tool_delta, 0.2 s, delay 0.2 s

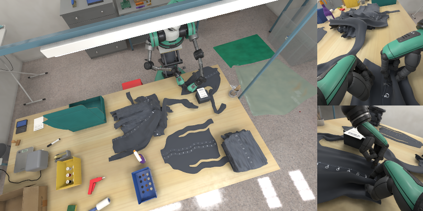R 183 1433 947, 38 92 2, 24 -8 -97, 0, tips 16 38 122, 17 55 123, 7 44 65, -10 40 58, -21 40 52. L 207 1421 889, -25 91 34, 74 -4 67, 0, tips 21 -44 80, 18 -48 125, 6 -43 75, -10 -40 66, -22 -39 60. Base. Camera 1450, -7 90 44, 100 8 0

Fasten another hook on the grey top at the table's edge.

R500502501t504533483i507468482m500501497r499502499l500501499 L500500500t500500501i500500500m500500501r500500501l500500500
